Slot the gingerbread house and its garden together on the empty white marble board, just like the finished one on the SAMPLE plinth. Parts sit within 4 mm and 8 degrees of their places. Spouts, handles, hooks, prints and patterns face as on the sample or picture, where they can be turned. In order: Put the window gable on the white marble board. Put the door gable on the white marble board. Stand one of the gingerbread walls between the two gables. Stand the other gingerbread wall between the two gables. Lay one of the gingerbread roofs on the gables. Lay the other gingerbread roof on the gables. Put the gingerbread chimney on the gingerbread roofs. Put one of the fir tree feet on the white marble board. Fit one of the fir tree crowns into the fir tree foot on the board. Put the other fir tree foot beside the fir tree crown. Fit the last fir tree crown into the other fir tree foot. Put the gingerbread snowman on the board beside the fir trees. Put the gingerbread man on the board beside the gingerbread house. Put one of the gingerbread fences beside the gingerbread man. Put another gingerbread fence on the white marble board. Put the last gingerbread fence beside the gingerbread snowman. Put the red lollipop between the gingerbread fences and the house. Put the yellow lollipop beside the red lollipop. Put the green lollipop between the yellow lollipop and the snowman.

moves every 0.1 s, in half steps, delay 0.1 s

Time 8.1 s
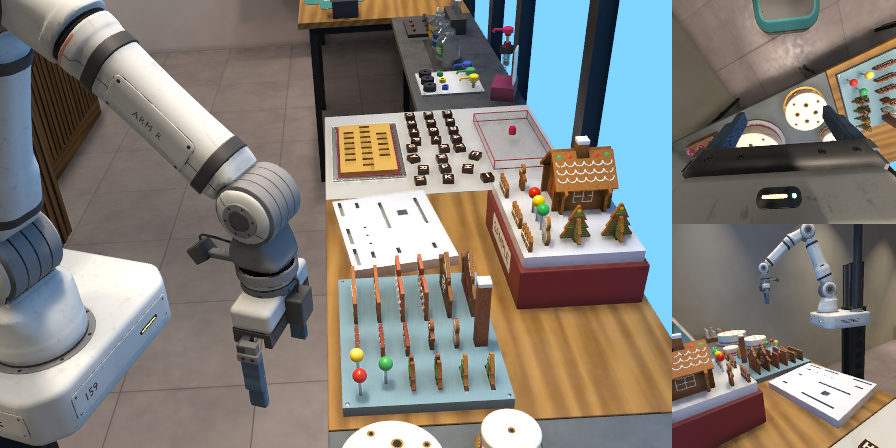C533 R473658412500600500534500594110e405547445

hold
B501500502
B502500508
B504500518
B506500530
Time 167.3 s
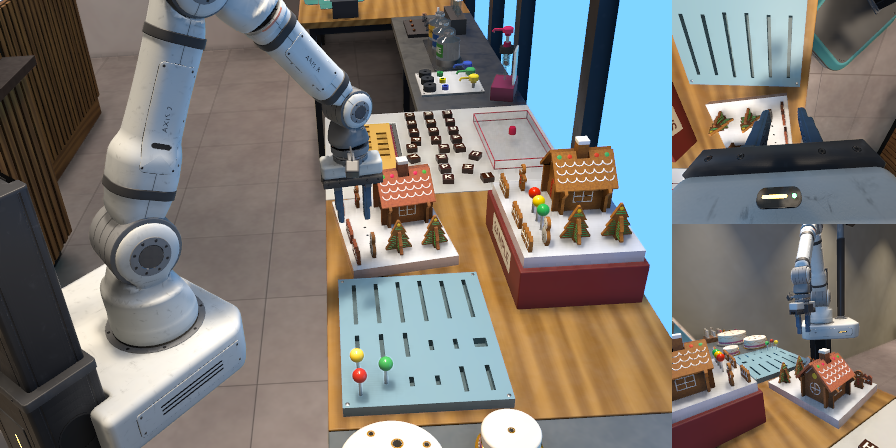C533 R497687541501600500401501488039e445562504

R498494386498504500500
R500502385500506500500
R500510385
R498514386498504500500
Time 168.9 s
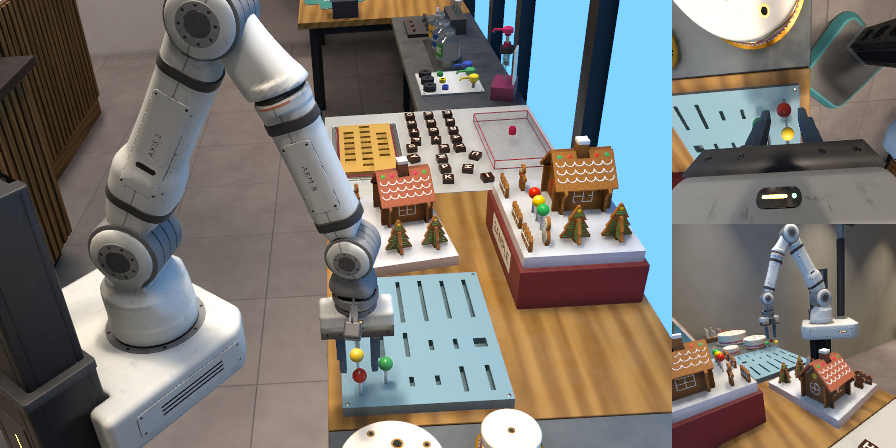C533 R497711462500600501400500498039e461568470

R500516500
hold
hold
hold
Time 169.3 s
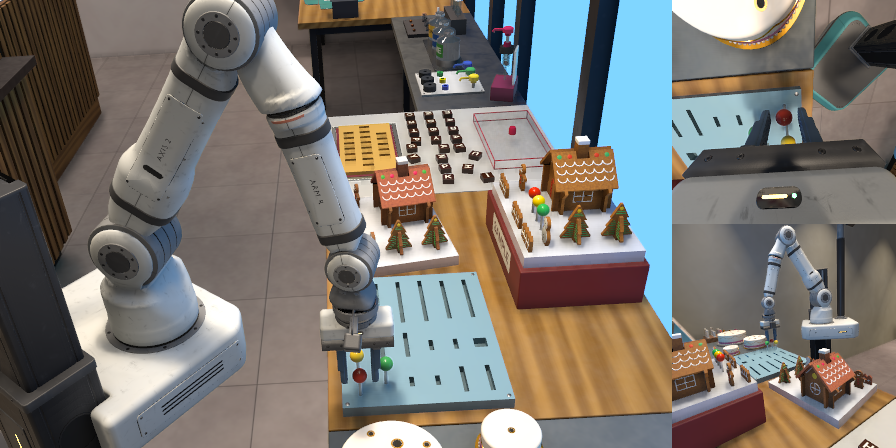C533 R497714462500600500400500498039e463569470

R500502500500500500479
R500504500
hold
R502502500
hold
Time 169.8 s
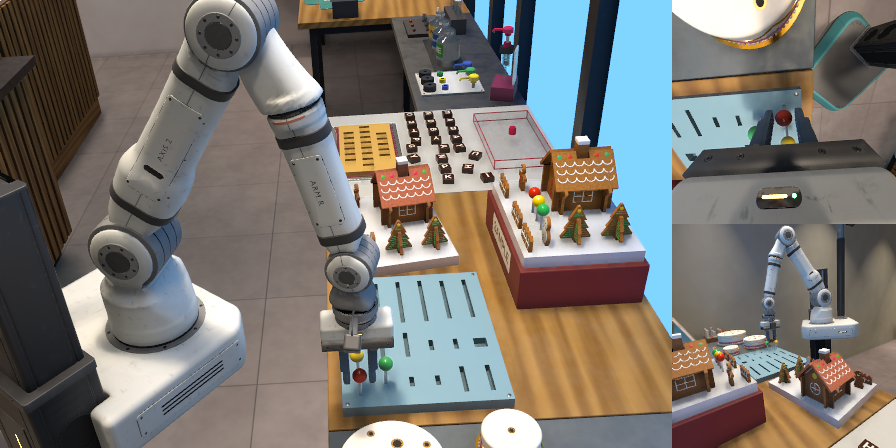C533 R497714462500600500400500498026e464569470

R500502500
hold
hold
R500474500
R500450500
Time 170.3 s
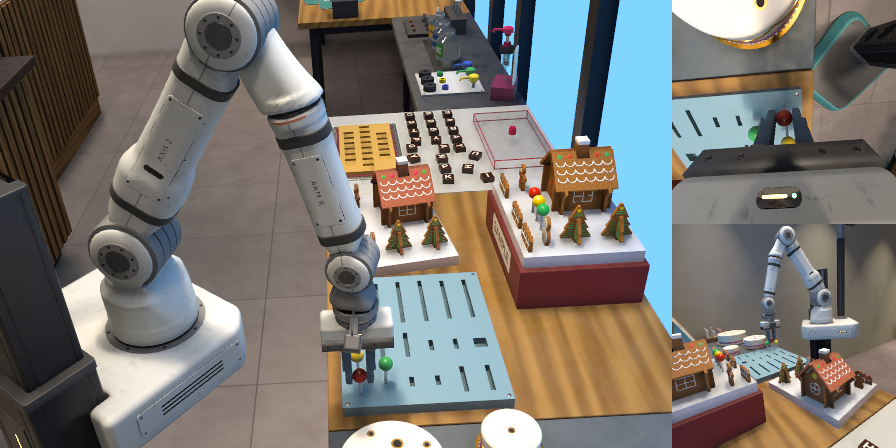C533 R497714462500600500400500498023e464569470

R500456500
hold
hold
R500500500
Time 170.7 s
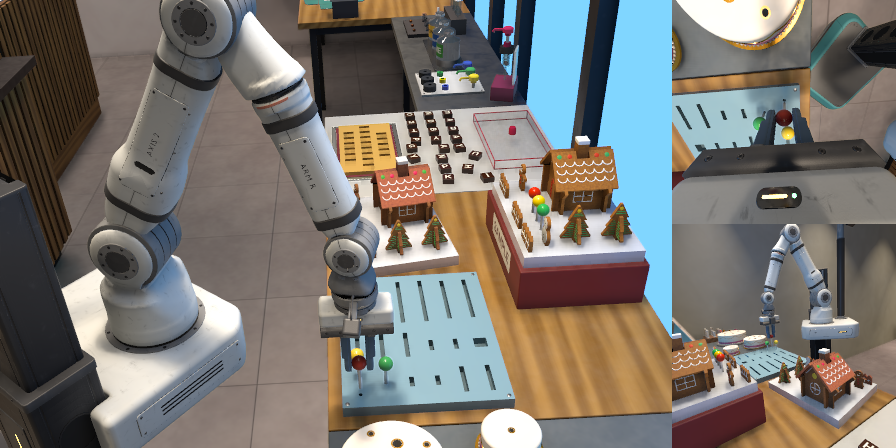C533 R497707462500600500400500498023e457565471

R498494500
R500472502
R502446510
R501426535
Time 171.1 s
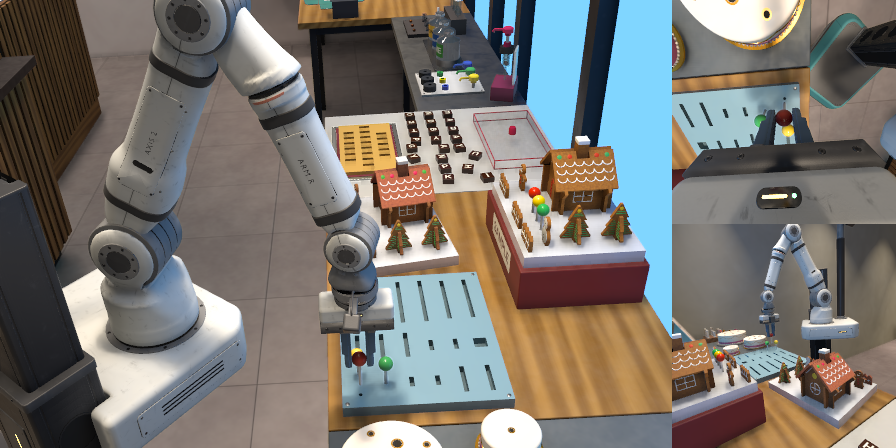C533 R497703462500600500400500498023e455564472

R503422561500498500500
R506436585500496500500
R505452599500496502500
R504468607500496502500
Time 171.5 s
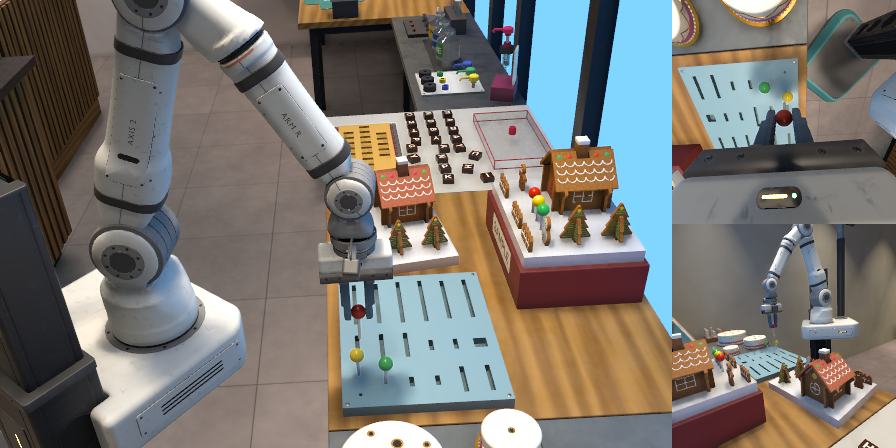C533 R497689476501600499400501496023e441558479

R505478611500496500500
R505486613500496500500
R506492615502496500500
R506498615502496500500
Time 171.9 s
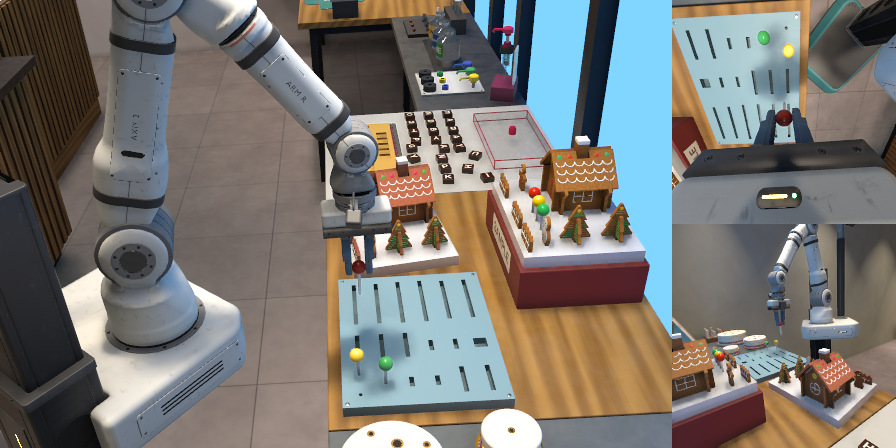C533 R498684499500600498400500493023e437557486

R506502615502496500500
R506506615
R506510615500496502500
R505514613
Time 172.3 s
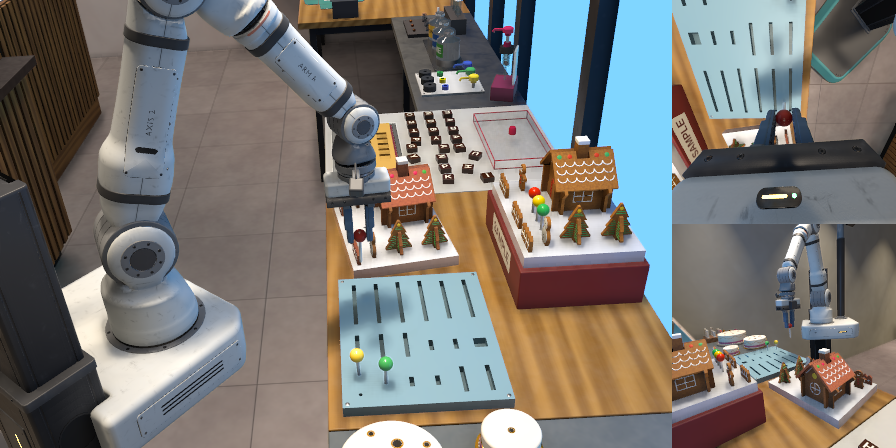C533 R500685525501600498400500490023e442560497

R505516613500496500500
R505518613502496500500
R505522613502496500500
R505526611
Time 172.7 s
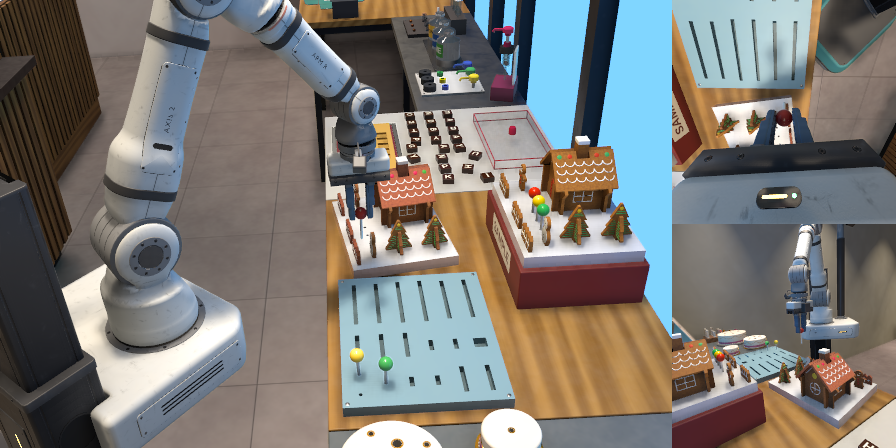C533 R501688548501600498401500488023e448565509

R505528611500496500500
R505532609
R506536607500496500500
R506540599
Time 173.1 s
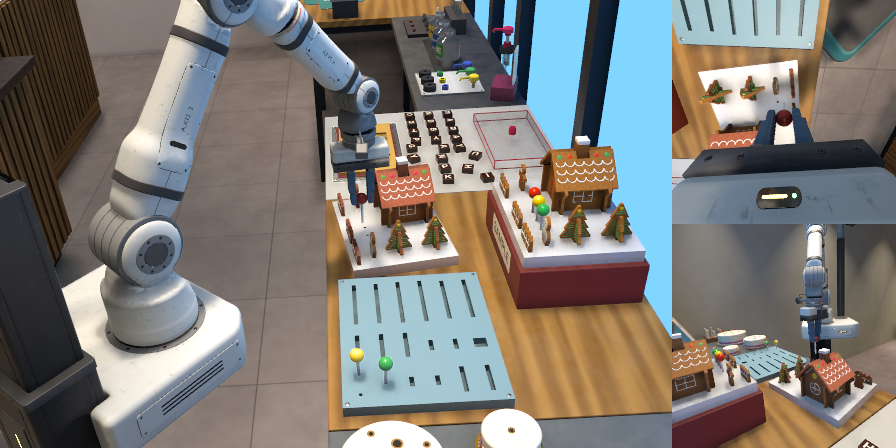C533 R502693568501600497401500486023e453571520

R504542587502496500500
R502542567
R502540547
R501534526
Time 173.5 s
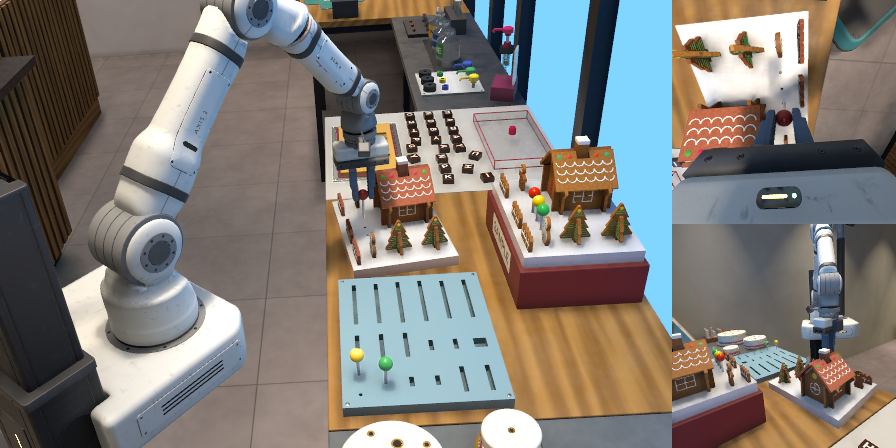C533 R502702585501600497401500484023e457580533

R502524512
R500512502
hold
hold
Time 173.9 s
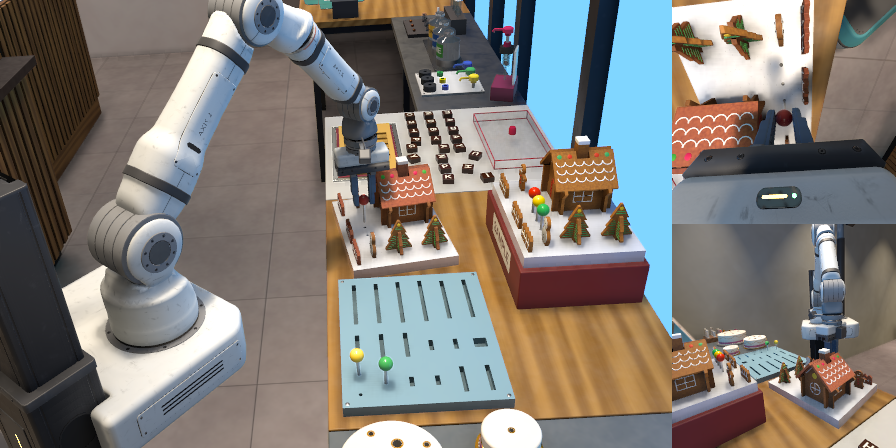C533 R503706588501600498401501484023e459584537

hold
R500504500
R500506498
R500512498
R500516498
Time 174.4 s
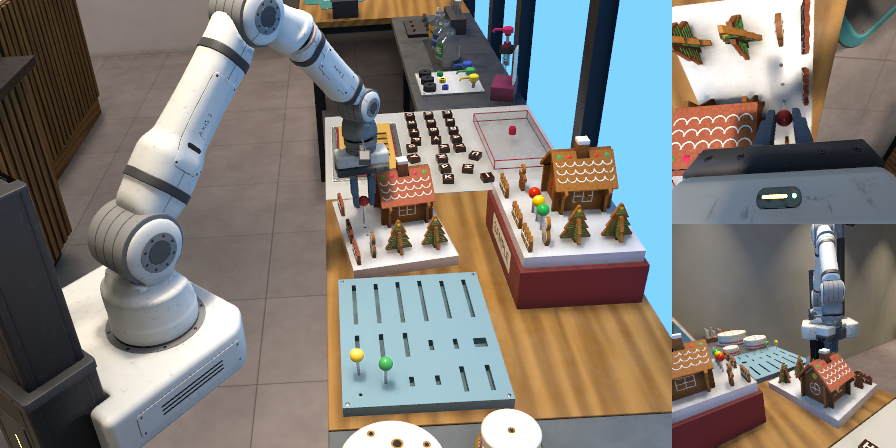C533 R503707587501600498401501484023e459585537

R500520500
R500520500
R500518500
R500516500
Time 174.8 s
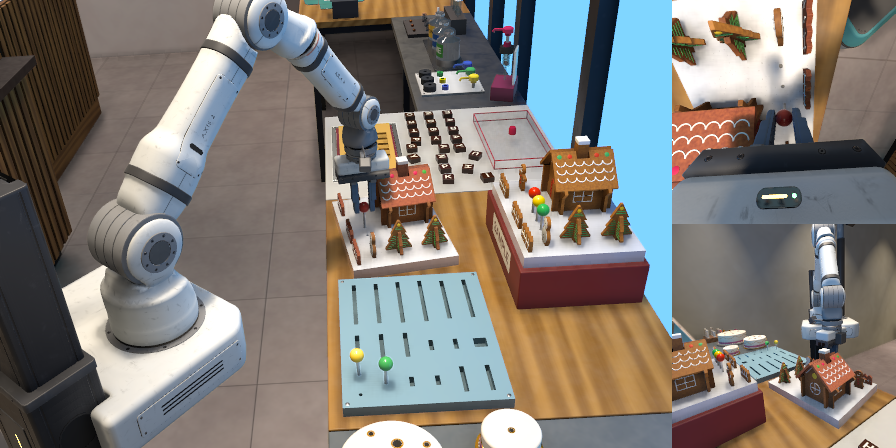C533 R503711587501600498401501484023e460587538

R500510500
R500504500
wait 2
R500500500500500500510
R500500500500500500508
